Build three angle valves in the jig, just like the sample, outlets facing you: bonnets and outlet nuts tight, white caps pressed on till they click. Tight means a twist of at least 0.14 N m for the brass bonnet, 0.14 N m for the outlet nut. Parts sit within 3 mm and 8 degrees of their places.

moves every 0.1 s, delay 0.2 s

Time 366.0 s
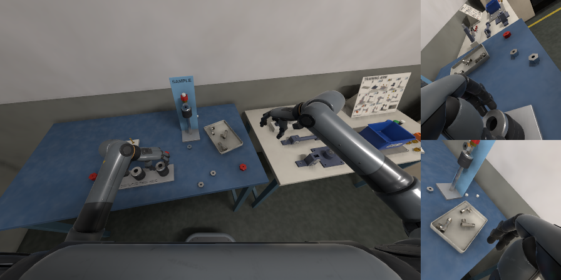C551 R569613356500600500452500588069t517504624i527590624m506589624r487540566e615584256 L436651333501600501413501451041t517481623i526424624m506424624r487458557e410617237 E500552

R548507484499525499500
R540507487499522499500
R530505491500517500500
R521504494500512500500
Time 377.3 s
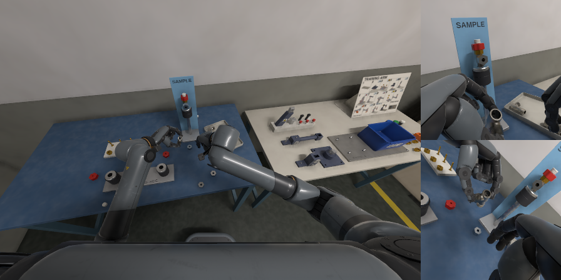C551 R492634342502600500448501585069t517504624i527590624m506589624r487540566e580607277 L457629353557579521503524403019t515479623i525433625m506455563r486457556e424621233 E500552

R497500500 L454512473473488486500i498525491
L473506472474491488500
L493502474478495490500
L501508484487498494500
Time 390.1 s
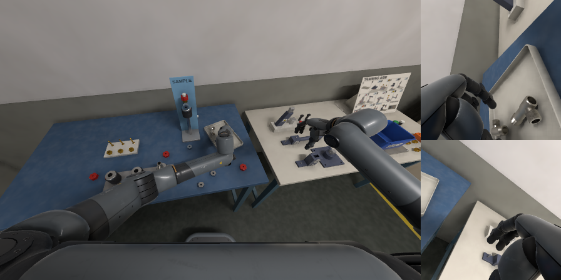C551 R600617347501600500501500600069t517504624i527590624m506589624r487540566e619582235 L512655381459579546437512423033t517488623i527420625m506456573r487460565e445605290 E500552

hold
hold
L504503498
L508508495500499500500
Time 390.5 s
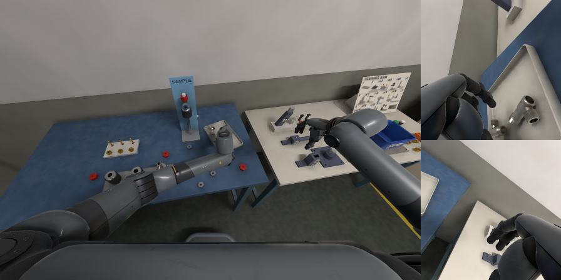C551 R600617347501600500501500600069t517504624i527590624m506589624r487540566e618582235 L511655381459579545437511423035t516489623i527419625m506456575r487460566e444605289 E500552

L511512494
L511516494
L510517494501499500500
L507517495
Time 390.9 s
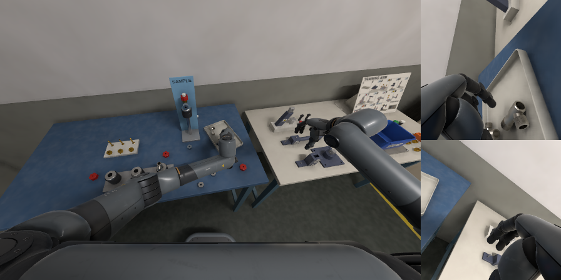C551 R600617347501600500501500600069t517504624i527590624m506589624r487540566e618582235 L515660379458579545438511422035t516489623i527419625m506456575r487460566e447606288 E500552

L504514497500500500500
L502511499
hold
L500502500
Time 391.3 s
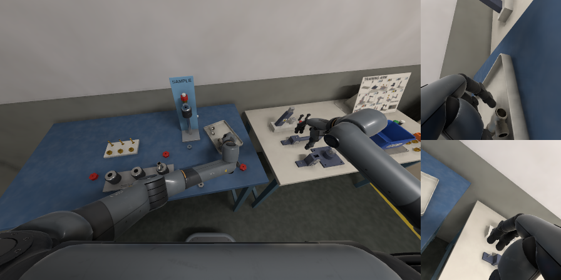C551 R600617347501600500501500600069t517504624i527590624m506589624r487540566e618582235 L518666377457579545439511422035t516489623i527419625m506456575r487460566e453606287 E500552

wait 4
Lt501501500
hold
hold
L499501500t500494500i499506500
L499502500t500489500i499511500
Lt501488500i499512500
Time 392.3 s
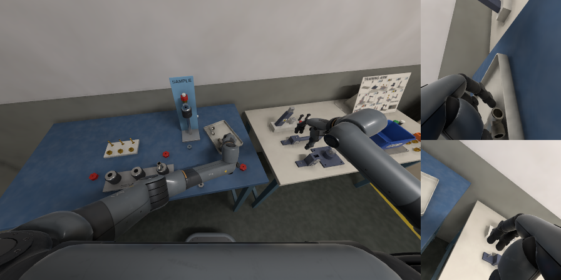C551 R600617347501600500501500600069t517504624i527590624m506589624r487540566e618582235 L518667377458579545438511422035t516489623i527419625m506456575r487460566e453606287 E500552

R500500500 L500501500t501489500
Lt501492500i499507500
Lt501497499i500508498
Lt502486496i499520494m500500497r500500498
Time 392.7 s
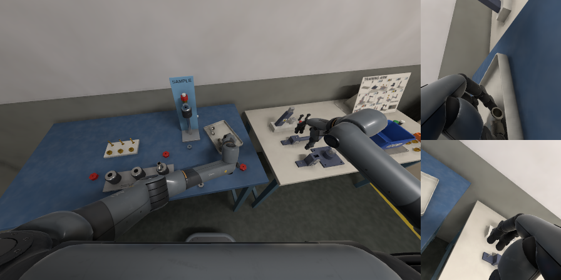C551 R600617347501600500501500600069t517504624i527590624m506589624r487540566e618582235 L518668377458579545438511422020t516479624i526428626m506456575r487460566e454606287 E500552

Lt503474492i498530488r500500497
Lt503470490i497531487m500500497
Lt504469490i497532487m500500497r500500497
R498500500 L499499500m500500497r500500497
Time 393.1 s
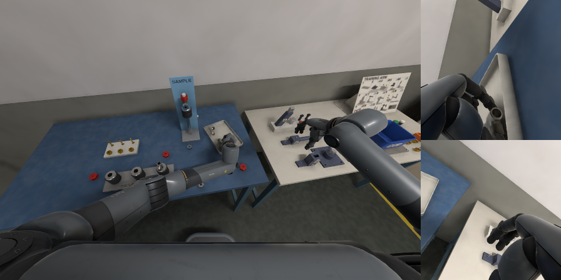C551 R600617347501600500501500600069t517504624i527590624m506589624r487540566e618582235 L518668377458579545438511422018t515478623i526431625m506456572r487460564e453606287 E500552

R487501499500499500500 L499492500t507470490m500500497
R474503498500497500500 L498484499500499499500t508472492i498529489m500500497r500500497
R461504497500495500500 L490477496502494495500t508480495i498521493m500500497
R451505496500494500500 L479473493505488491500t507488498i499514496m500500497r500499497
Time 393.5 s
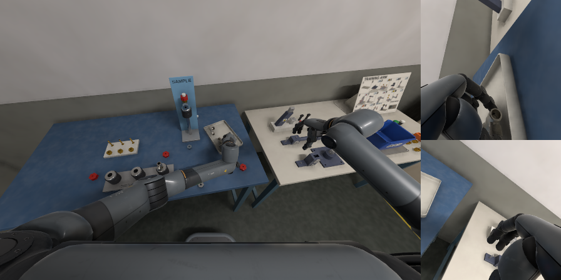C551 R596617347501600500500500600069t517504624i527590624m506589624r487540566e618582235 L517666377458579545439511422017t512477623i525432625m506456569r487460561e452606287 E500552

R443506495500493500500 L468471489508482486500t506486497i499516496m500500497r500499497
R439507494500493500500 L459470486509477483500t504482496i498517495m500500497e468514480
R437506494500492500500 L455470485509474481500t503478495i498520494m500499498r500499499
R437506495500492501500 L454470485509473480500t503475493i498525491r500498499
